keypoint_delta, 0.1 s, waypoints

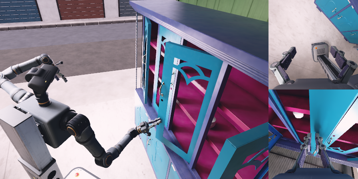R 182 883 883, 85 -52 5, -5 1 100, 13. L -609 726 1196, 30 95 12, 82 -19 -54, 106. Camera 1835, 0 56 83, 100 0 0

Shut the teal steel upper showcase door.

R553496542507509504506510504 L500500500
